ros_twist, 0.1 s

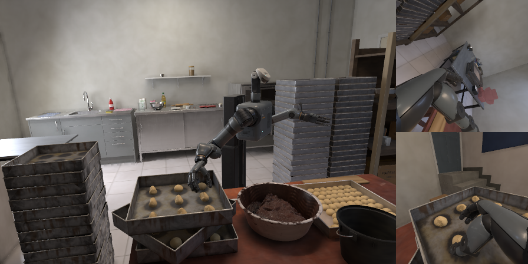R 77 -724 206, 60 -27 -76, -31 -95 9, 60, tips 17 8 124, 27 85 125, 6 85 124, -13 41 67. L 435 352 377, 87 -50 2, -47 -80 37, 96, tips 17 13 122, 29 -106 123, 6 -107 125, -18 -107 121. Base. Camera 658 -1586 722, -56 80 -23, 83 56 -4

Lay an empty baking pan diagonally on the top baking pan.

right_twist: {linear: {x: 0.001, y: 0.000, z: 0.093}, angular: {x: 0.00, y: 0.00, z: 0.00}}
right_gripper: {position: 0.060}
right_thumb: {thumb_x: 0.000, thumb_y: 0.000, thumb_z: 0.000}
right_index: {index_x: 0.000, index_y: 0.000, index_z: 0.000}
right_middle: {middle_x: 0.000, middle_y: 0.000, middle_z: 0.000}
right_ring: {ring_x: 0.000, ring_y: 0.000, ring_z: 0.000}
left_twist: {linear: {x: 0.000, y: -0.001, z: 0.099}, angular: {x: 0.00, y: 0.00, z: 0.00}}
left_gripper: {position: 0.096}
left_thumb: {thumb_x: 0.000, thumb_y: 0.000, thumb_z: 0.000}
left_index: {index_x: 0.000, index_y: 0.000, index_z: 0.000}
left_middle: {middle_x: 0.000, middle_y: 0.000, middle_z: 0.000}
left_ring: {ring_x: 0.000, ring_y: 0.000, ring_z: 0.000}
cmd_vel: {linear: {x: 0.000, y: 0.000}, angular: {z: 0.00}}
